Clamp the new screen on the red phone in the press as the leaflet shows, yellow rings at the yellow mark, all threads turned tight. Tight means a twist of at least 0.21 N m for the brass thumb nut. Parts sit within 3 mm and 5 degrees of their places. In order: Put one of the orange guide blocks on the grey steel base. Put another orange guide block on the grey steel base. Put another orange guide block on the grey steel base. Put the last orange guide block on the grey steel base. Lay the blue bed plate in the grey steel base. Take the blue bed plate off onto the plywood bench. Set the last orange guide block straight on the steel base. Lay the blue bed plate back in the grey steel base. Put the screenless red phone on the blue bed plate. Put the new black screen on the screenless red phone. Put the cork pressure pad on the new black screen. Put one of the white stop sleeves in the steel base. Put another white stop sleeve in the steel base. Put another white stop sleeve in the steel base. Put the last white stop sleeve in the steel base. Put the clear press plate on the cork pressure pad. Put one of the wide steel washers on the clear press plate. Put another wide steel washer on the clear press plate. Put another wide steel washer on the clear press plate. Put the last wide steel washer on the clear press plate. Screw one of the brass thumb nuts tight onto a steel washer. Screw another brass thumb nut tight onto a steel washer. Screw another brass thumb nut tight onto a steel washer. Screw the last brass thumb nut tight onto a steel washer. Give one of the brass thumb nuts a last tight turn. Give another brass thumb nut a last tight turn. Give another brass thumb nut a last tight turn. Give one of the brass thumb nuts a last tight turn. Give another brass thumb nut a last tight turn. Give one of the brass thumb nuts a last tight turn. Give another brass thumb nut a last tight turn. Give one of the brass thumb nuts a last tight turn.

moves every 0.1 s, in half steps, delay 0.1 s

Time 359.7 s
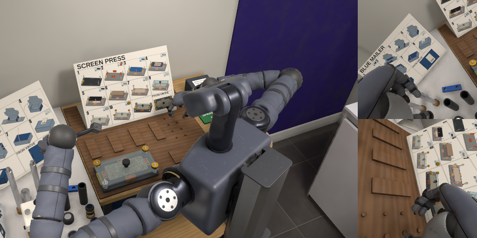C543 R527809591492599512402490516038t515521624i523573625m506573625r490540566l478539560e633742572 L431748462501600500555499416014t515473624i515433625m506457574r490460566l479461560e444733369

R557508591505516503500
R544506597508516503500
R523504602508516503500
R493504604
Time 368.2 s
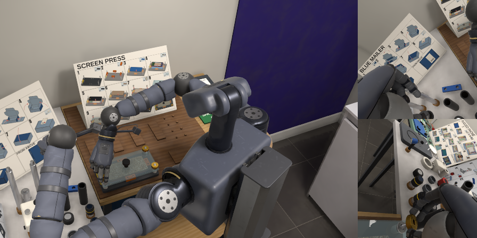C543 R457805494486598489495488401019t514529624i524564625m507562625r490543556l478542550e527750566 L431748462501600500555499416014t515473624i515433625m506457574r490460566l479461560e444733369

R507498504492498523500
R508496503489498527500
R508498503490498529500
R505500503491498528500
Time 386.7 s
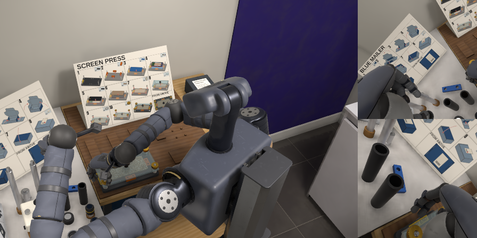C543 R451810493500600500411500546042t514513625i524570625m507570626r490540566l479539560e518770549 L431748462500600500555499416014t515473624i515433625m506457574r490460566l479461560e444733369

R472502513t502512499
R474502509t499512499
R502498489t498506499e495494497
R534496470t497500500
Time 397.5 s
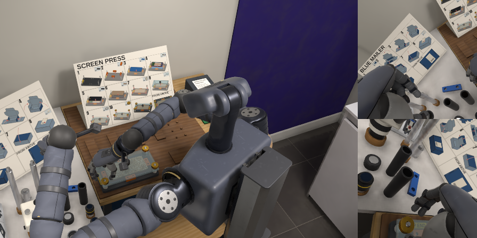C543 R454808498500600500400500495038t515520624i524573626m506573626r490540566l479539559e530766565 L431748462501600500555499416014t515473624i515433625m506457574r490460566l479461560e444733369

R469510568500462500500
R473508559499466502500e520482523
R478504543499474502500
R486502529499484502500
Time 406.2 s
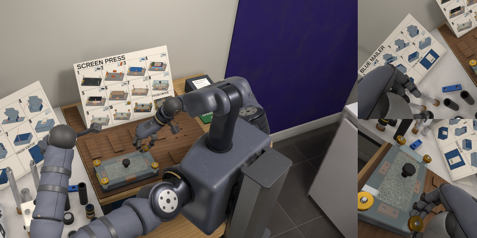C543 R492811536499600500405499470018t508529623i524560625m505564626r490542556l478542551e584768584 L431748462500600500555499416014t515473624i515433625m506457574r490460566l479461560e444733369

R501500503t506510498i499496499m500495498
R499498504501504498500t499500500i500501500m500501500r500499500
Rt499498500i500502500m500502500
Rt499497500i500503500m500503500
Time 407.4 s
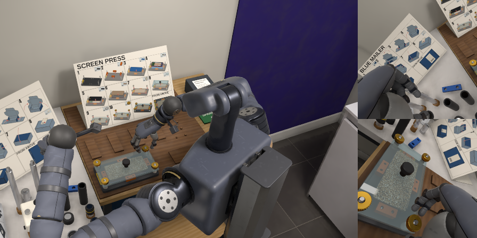C543 R492811537500600500404500471039t514520624i524573625m506573625r490540564l479539557e584768584 L431748462501600500555499416014t515473624i515433625m506457574r490460566l479461560e444733369

R501488498500498500500r500500502l500500501
R501478498500492500500l500500501
R503480492500476500500
R506488487500458500500
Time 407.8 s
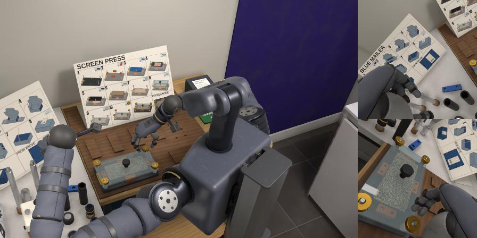C543 R492808537500600500406500467038t515520624i524573625m506573625r490540566l478539559e584766585 L431748462500600500555499416014t515473624i515433625m506457574r490460566l479461560e444733369

R509494482500442500500
R511494481500434500500
R509492479500432500500
R510494478498430499500
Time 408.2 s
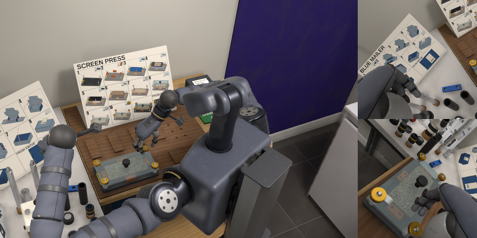C543 R494806533500600501428500430039t515520624i524573625m506573625r490540566l479539560e580764585 L431748462500600500555499416014t515473624i515433625m506457574r490460566l479461560e444733369

R510494478498430499500
R509492479500430500500
R509492479500430500500
R512494479500432500500
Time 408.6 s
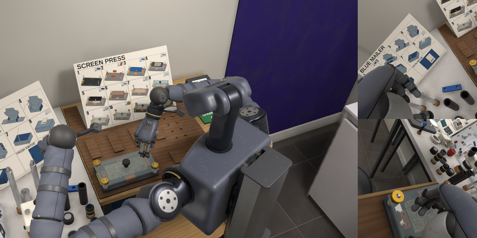C543 R496805528500600500473500404039t515520624i524573625m506573625r490540566l479539560e569765584 L431748462500600500555499416014t515473624i515433625m506457574r490460566l479461560e444733369

R512496479500432500500e441498487
R510496478501430498500e437492487
R510496478501430498500
R510498478500432500500
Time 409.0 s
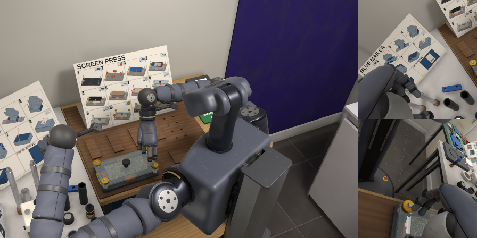C543 R498804523500600500524500403039t515520624i524573625m506573625r490540566l479539560e556765581 L431748462500600500555499416014t515473624i515433625m506457574r490460566l479461560e444733369

R510502478500432500500
R512506479501430498500e440494474
R509510479501430498500e441470480
R507514483500432500500e442446483
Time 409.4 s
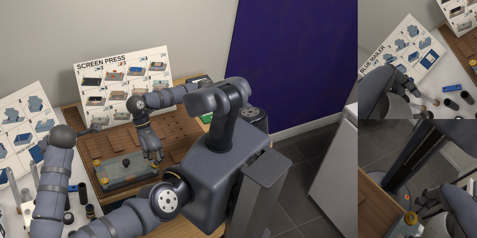C543 R501804519500600500569500428039t515520624i524573625m506573625r490540566l479539560e544762576 L431748462500600500555499416014t515473624i515433625m506457574r490460566l479461560e444733369

R506518487500432500500e445436482
R507520490500432500500e446442476
R503520495500440500500e456462476
R501518498500452500500e468482479
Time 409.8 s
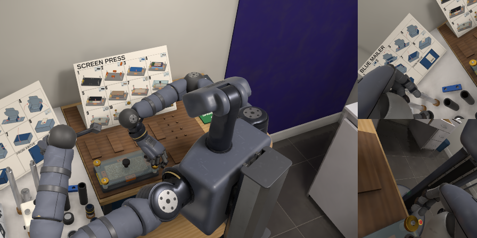C543 R502808516500600500596500471039t515520624i524573625m506573625r490540566l479539560e533751571 L431748462500600500555499416014t515473624i515433625m506457574r490460566l479461560e444733369

R501512498500466500500e476494482
R501506498500478500500e483490486
R500504500500488500500
hold
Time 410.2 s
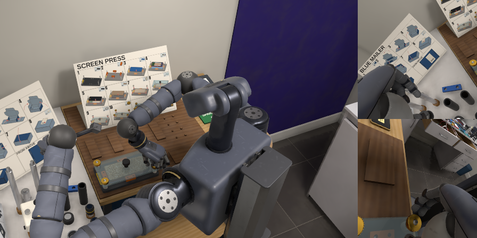C543 R502811516500600500600500494039t515520624i524573625m506573625r490540566l479539560e529749569 L431747462500600500555499416014t515473624i515433625m506457574r490460566l479461560e445733369

hold
hold
Rt500505500i500496500m500496500
hold
Ri500495500m500496500
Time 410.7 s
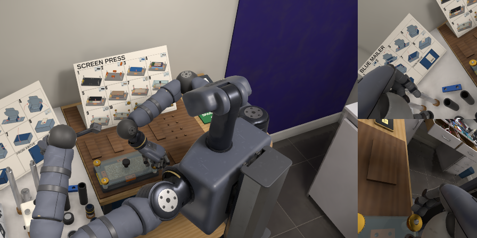C543 R502811516500600500600500494035t515522624i524571625m506572625r490540566l479539560e529749569 L431748462501600500555499416014t515473624i515433625m506457574r490460566l479461560e445733369

Rt500504500i500495500m500496500
Rt500504500m500496500
Ri500495500m500496500
Rt500504500i500495500m500496500
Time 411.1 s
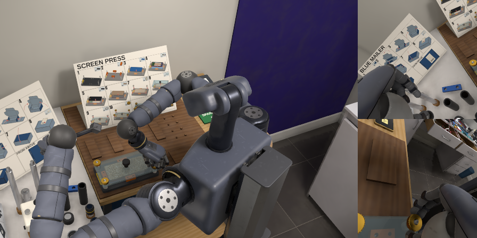C543 R502811516500600500600500494024t515527624i524566625m506566625r490540566l479539560e529749569 L431748462501600500555499416014t515473624i515433625m506457574r490460566l479461560e445733369

Rt501500500i500499500m500501500
Rt501504499i499499499m500499499l500500499
Rt501509498i499497499m500497499r500500498l500500497
Rt501512497i499495499m500495499r500500497l501500497
hold
R503500499500520500500i499493498m500494498r500500497l501501498
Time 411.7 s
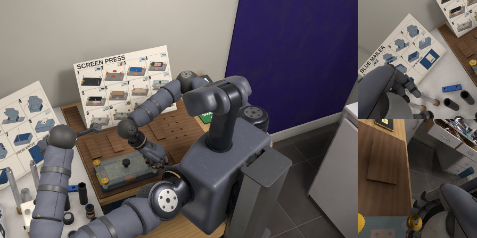C543 R502811516500600500600500494022t515529624i524565626m506566625r490540563l479539557e529749569 L431748462501600500555499416014t515473624i515433625m506457574r490460566l479461560e445733369

R503498499500564500500t500511497r500500497l501501498e536504529
R503498499500600500500l500500498
R502498501500612500500i499495499r500500497l500500498
R502498501500612500500t506511498l500500498e588508549
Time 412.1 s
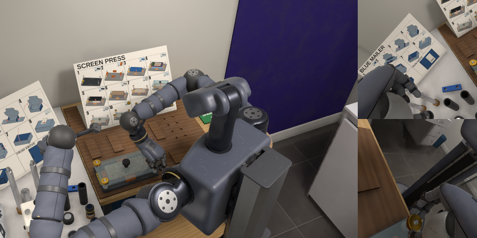C543 R502811516500600501578500437020t510529624i524564625m507565625r490540560l479540554e540752576 L431748463501600500555499416014t515473624i515433625m506457574r490460566l479461560e444733369

R501498498499612502500
R502500501499612502500t510511498r500501498l500501498e598492541
R502500501499614502500
R503500502500608500500
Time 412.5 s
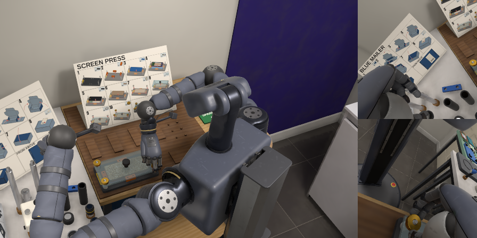C543 R502811516500600501505501400020t510529624i524564626m507564625r490541558l479541552e560750585 L431748462501600500555499416014t515473624i515433625m506457574r490460566l479461560e445733369

R504500501499596502500t510511497i499494498m499496499r499501499l500501499
R502500501501586503500e559476513
R501500498500560500500
R498500499500526500500t505509498r500501499
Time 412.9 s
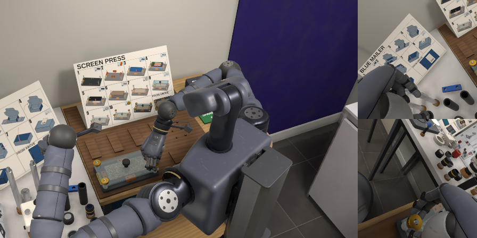C543 R502811516500600500448501415020t515529624i524564625m506565625r490541557l478542551e572747588 L431748462500600500555499416014t515473624i515433625m506457574r490460566l479461560e444733369

Rt505511498m500494498
R500500500t505511497r500502499
Rt505510497i498496499m500495498
Rt502505499i499498499m500498499r500501500
Rt500499500i500501500m500501500r500499500
Rt500498500i500502500m500502500
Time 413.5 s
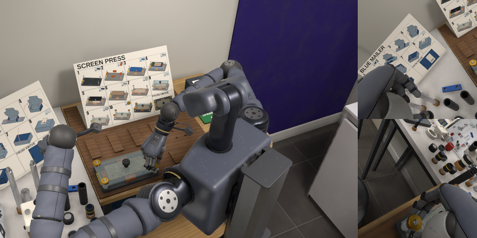C543 R502811516500600500446500416022t514528624i524564625m506566625r490543556l478542551e572747588 L431748462500600500555499416014t515473624i515433625m506457574r490460566l479461560e444733369

Rt501497500i500503500m500503500r500499500
Rt501496500i500504500m500504500
hold
Ri500503500r500499502l500499502
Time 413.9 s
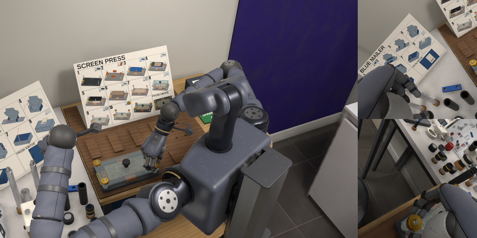C543 R502811516500600500445501416030t515524624i524568625m506570625r490542556l478542551e572747588 L431748462500600500555499416014t515473624i515433625m506457574r490460566l479461560e444733369

Rr500499504l500499503
R500500500500476500500l501498506
R500500500500444500500r500499506e477530494
R500500500500422500500l500500503
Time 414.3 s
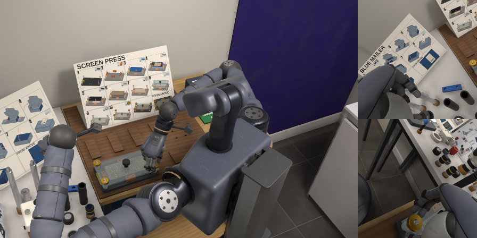C543 R502811516500600501463501407032t515523624i524570625m506570625r490541561l479540556e570749587 L431747462500600500555499416014t515473624i515433625m506457574r490460566l479461560e444733369

R500500500498408499500r500500504l500500502
R500500500498400499500r500500502l500500502
R498500499500396500500r500500502
R498498499500408500500e416498470
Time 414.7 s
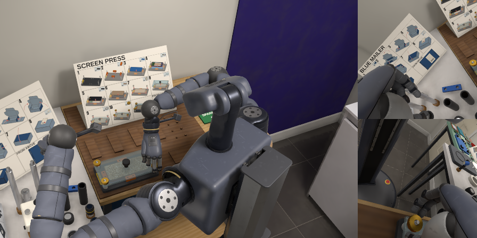C543 R502811516500600500533500406032t515523624i524570625m506570625r490540565l478540559e555754583 L431748462500600500555499416014t515473624i515433625m506457574r490460566l479461560e445733369

R500500500501448498500
R502500501501482498500
R502500501
hold
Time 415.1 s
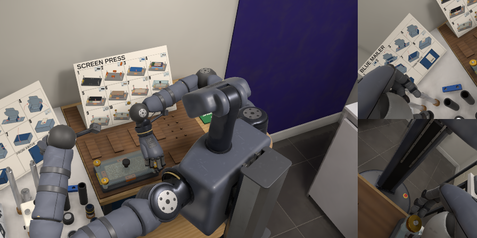C543 R503811516501600500554499416032t515523624i524570625m506570625r490540566l478540559e548753580 L431748462500600500555499416014t515473624i515433625m506457574r490460566l479461560e444733369

Rt500505500i500496500m500495500
hold
Ri500496500m500495500
Rt500499500i500496500m500495500
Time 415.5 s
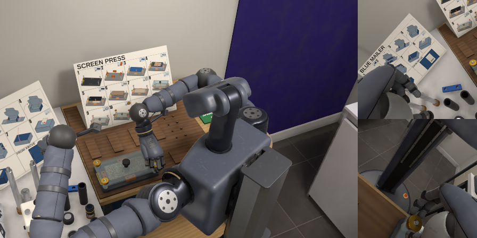C543 R502811516501600500554500416024t515526624i524566625m506566625r490540566l478540559e548753580 L431748462501600500555499416014t515473624i515433625m506457574r490460566l479461560e444733369

Rt500499500i500496500m500495500
Ri500496500m500500499
Ri500496500m500501499
Ri499498500
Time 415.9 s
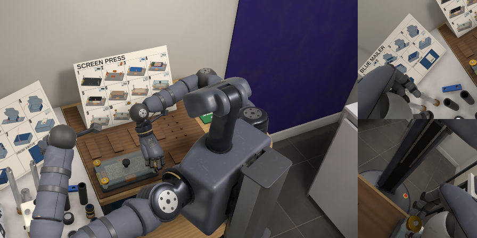C543 R503811516501600500554500416024t515525624i524562626m506565625r490540566l478540559e548753580 L431748462501600500555499416014t515473624i515433625m506457574r490460566l479461560e444733369

Rt501510498i499496499m500493499r500500499
Rt502520495i498492497m500489497r500500497l500500498
R499500502502512501500t501517495i499493497m500490497l501500497
R499500502501550503500t502519494i498491497m500490496r500500497
R500502500501584503500t502522493i498489496m499488495r500500497l501501498
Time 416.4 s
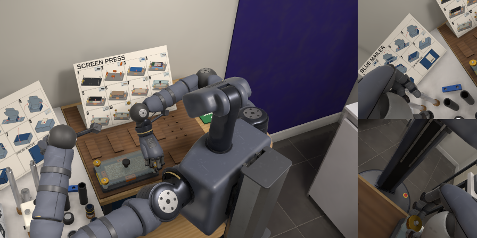C543 R502811516500600501548500412020t514528624i524562625m507564626r490540563l479540557e552753582 L431748462501600500555499416014t515473624i515433625m506457574r490460566l479461560e444733369

R500500500499598502500t505525492i498488496m499486494l500500498e585492528
R497500501499588502500t507528490i498488496m498483493r500500497l500500498
R493500500499552502500t508531488i498489496m499480491l500500498
Ri497489496m498479490r500501497l500501498
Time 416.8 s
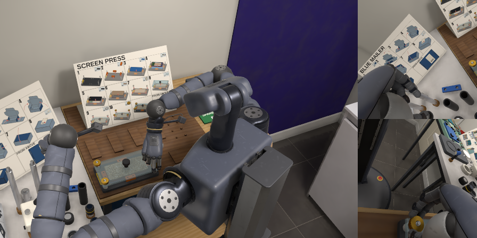C543 R503811516500600500487500401018t511529624i524558624m506566626r490540560l479540554e566752586 L432747462500600500554500416014t515473624i515433625m506457574r490460566l479461560e444733369

Rt510531487i497490496m499479490l500501498
Rr500501498l500501498
R498500499500500500500
Rr499501499l500501499
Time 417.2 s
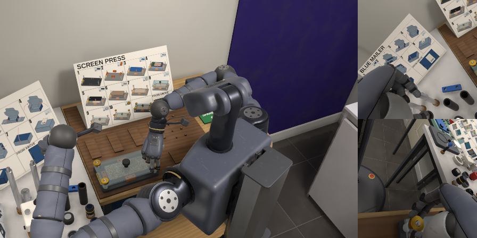C543 R503811516500600500485500401017t511529624i524558624m507565626r490541557l478541552e567752586 L432747462500600500555499416014t515473624i515433625m506457574r490460566l479461560e444733369

hold
Rt511531487r499501499
R500500500500500500500
hold
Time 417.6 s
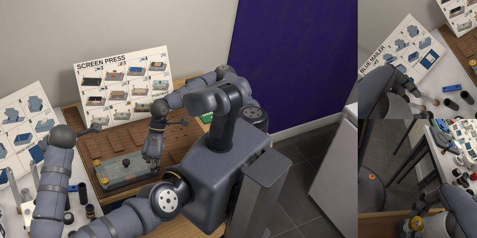C543 R504811516500600500485500401017t512529624i524558624m508565626r490542556l478542551e567752586 L431748462500600500555499416014t515473624i515433625m506457574r490460566l479461560e444733369

hold
Rt512531487m498478489r500501499
Rt510526490i498491496m498481491
R497500501t504512497i499496499m498492497
R493500500502504501500t499500500i500501500m499500500r500499500
R492500502t500498500i500502500m500502500
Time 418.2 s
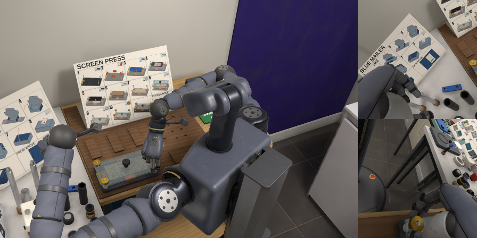C543 R503811516501600500485500401019t512529624i524559624m507566626r490543556l478542551e566752586 L431748462500600500555499416014t515473624i515433625m506457574r490460566l479461560e444733369

Rt500498500i500503500m500503500
Rt500497500i499503500m500504500
Rt501492500i500510500m500508500r500499502l501498502
Rt502493500i500511500m499505499r500499506l500499503
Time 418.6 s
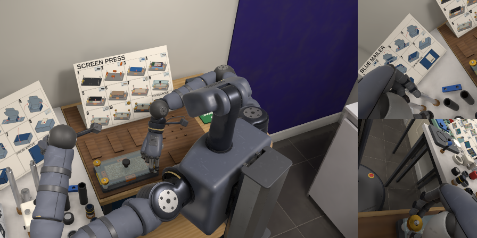C543 R502811516500600500484500401027t512525624i524564625m508570626r490541556l478542551e566752586 L431748462501600500555499416014t515473624i515433625m506457574r490460566l479461560e444733369

Rt502496500i499510500r500499505l501498505
Rt502499500i499504500l500499504
Ri499500500r500501504
R500498500l500500502
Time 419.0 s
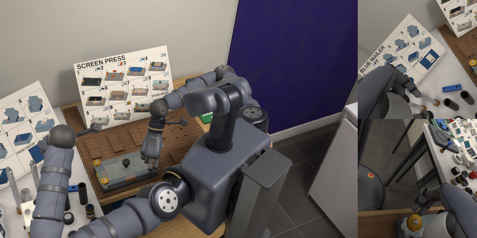C543 R502811516500600501484500401039t514520624i523575625m506574625r490540561l478540556e566752586 L431748462500600500555499416014t515473624i515433625m506457574r490460566l479461560e444733369

R500496500
R502486501r500500502l500500502
R501472503500496500500
R489468524500486500500r500499501l501500501
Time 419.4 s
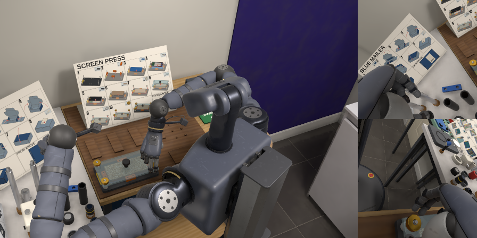C543 R502809516500600500484500401039t515520624i523574625m506574625r490541565l478540558e566751586 L431748462501600500555499416014t515473624i515433625m506457574r490460566l479461560e444733369

R475470548500476500500r500499501
R465478570500466500500l501499501
R459488583500460500500e467496492
R464512572500462500500e463504490
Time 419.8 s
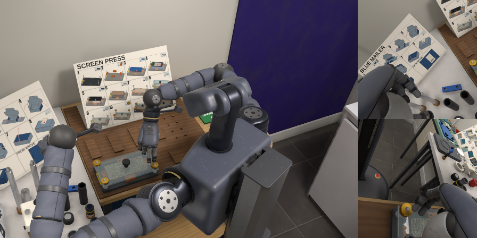C543 R497803528499600500504500400039t515520624i523573625m506574625r490540566l479539559e562750586 L431748462500600500555499416014t515473624i515433625m506457574r490460566l479461560e445733369

R474534553501468498500e465512488
R487540530501478498500e475516491
R494530513502486501500e481512492
R499518502502492501500
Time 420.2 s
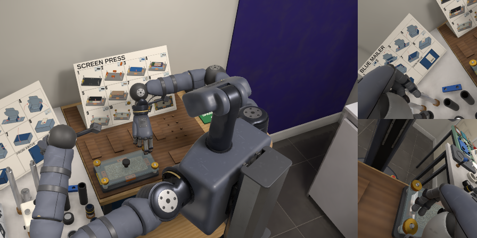C543 R492809537500600500525500403039t515520624i523573625m506574625r490540566l479539560e556752583 L431748462501600500555499416014t515473624i515433625m506457574r490460566l479461560e444733369

R501508498
hold
hold
Rt500502500i500499500m500498500
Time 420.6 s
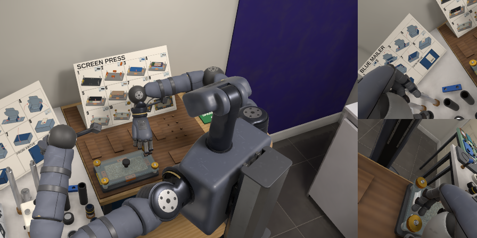C543 R492811537499600500527500404039t515520624i523573625m506574625r490540566l479539560e555753583 L431748462501600500555499416014t515473624i515433625m506457574r490460566l479461560e444733369

Rt500505500i500496500m500496500
Rm500496500
Rt500504500i500497500m500496500
Rt500503500i500497500m500496500
Rt500503500i500497500m500496500
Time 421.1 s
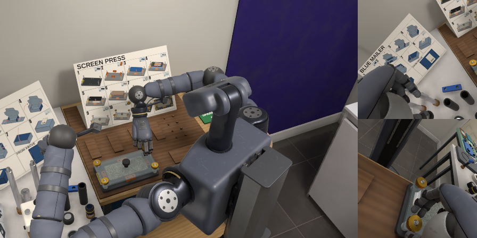C543 R492811537499600500527500404030t515525624i523570625m506569625r490540566l479539560e556753583 L431748462501600500555499416014t515473624i515433625m506457574r490460566l479461560e444733369

Rt500503500i500497500m500496500
Rt500503500i500497500m500496500
Rt500499500i500497500m500500501
Ri500497500m500501500
Ri500496501
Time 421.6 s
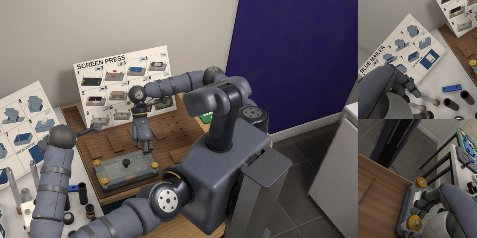C543 R492811537499600500527500404025t515526624i523565625m506566626r490540566l479539560e556753583 L431748462501600500555499416014t515473624i515433625m506457574r490460566l479461560e444733369

Ri500499500
Rt501510498i500497499m500494498r500500499l500500499
Rt502519495i499493497m499490497r500500497l500500497
Rt501516496i499494498m499492497l501500497
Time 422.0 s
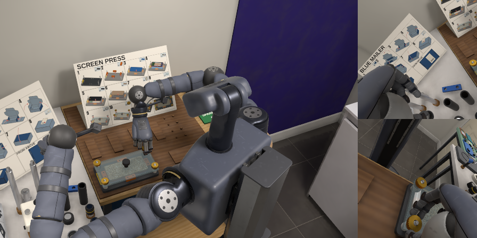C543 R492811537499600500527500404021t515528624i524564625m506565625r490540565l479539559e556753583 L431748462501600500555499416014t515473624i515433625m506457574r490460566l479461560e444733369

R500500500500518500500t501517495i499493497m499491497r500500497
R499498502499542497500t501520494i499491497m500490496r500500497l501501497
R497498501498554499500t502521493i499490497m500489496
R498498499500554500500t504523492i498490497m500488495r500500497e544492513
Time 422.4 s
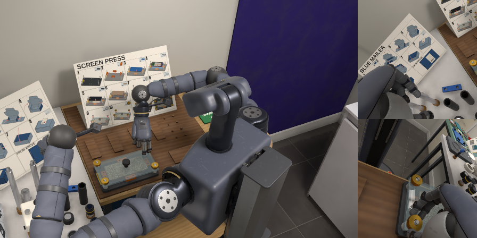C543 R492811537501600500503500400019t512529624i524563625m506564625r490540562l479540555e561753585 L431748462501600500555499416014t515473624i515433625m506457574r490460566l479461560e444733369

R498498499500538500500t506525491i497489496m499486494r500500497l500500498
Rt509528489i497488496m499484493l500500498
Rt511530488i497487495r500501497l500500498
Rl500501498
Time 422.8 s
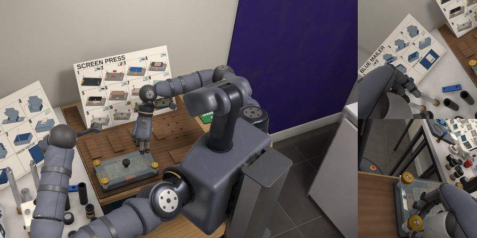C543 R492811537501600500486500401018t510530623i524562624m506565625r490540558l479540553e565752586 L431748462500600500555499416014t515473624i515433625m506457574r490460566l479461560e444733369

R500500500500500500500
hold
Rt512530487m500483492r500501499l500501499
hold
R500500500500500500500t513530487r499501499
hold
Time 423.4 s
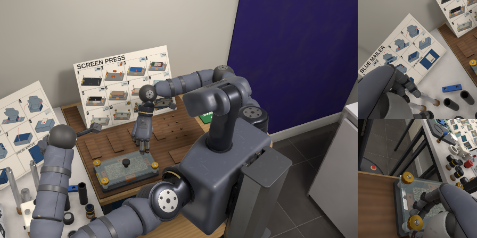C543 R492811537501600500487500401018t510530623i524562624m507565625r490541556l478541551e565752586 L431748462500600500555499416014t515473624i515433625m506457574r490460566l479461560e445733369

Rt514530487r499502499
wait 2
Rt508517495i499493498m499490497
R498498499502504501500t501502500i500499500m500499500r500499500
R497498501t500499500i500501500m500501500
R497498501t500498500i499503500m500503500
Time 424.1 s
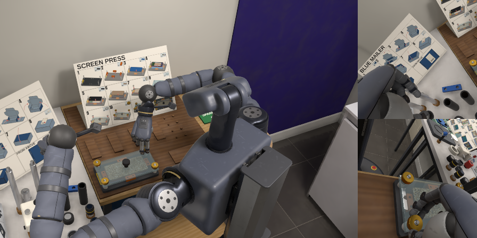C543 R492811537501600500486500401021t510528624i524562625m507565625r490542556l478542551e565752586 L431748462500600500555499416014t515473624i515433625m506457574r490460566l479461560e444733369

Rt501497500i499504500m500503500
Rt502493500i500507500m500507500r500499502l500499501
Rt503493500i500509500r500499504l500499503
Ri500506501m500504500r501497505l501498504
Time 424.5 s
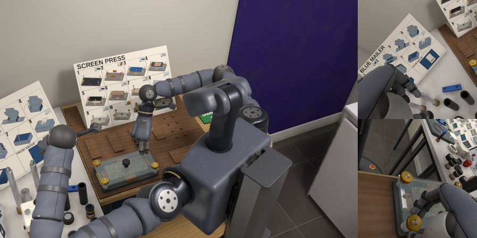C543 R491811537501600500486500401031t511524624i524569625m507571625r490541557l478541551e565752586 L431748462501600500555499416014t515473624i515433625m506457574r490460566l479461560e444733369

Rt503498501r500499506l501499505
Rl501499503
Rr500501503
Rr500500502l500500502
